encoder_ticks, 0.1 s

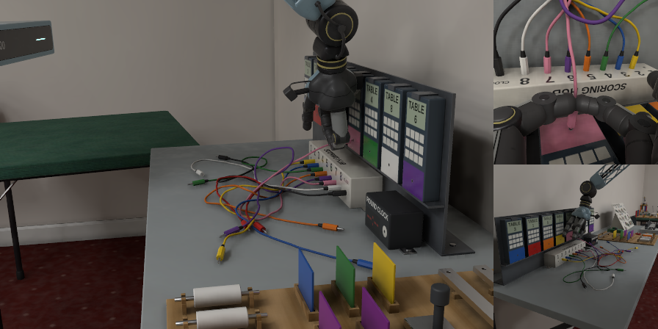R joints 30 68 43 84 -32 40 -86, 835 49 114, 5 33 -94, -22 93 31, 0, tips 0 -11 161, 30 95 176, 0 8 163, -30 95 177. Torso joints 628. Base. Camera 705 -1193 411, -5 96 -27, 100 4 -3
2387,2819,2541,3008,1681,2503,1068,0,0,-11,161,30,95,176,0,8,163,-30,95,177,628,0,0,2048

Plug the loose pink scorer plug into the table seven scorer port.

2387,2816,2544,3004,1682,2502,1065,0,0,12,143,30,95,176,0,-25,135,-30,95,177,628,0,0,2048
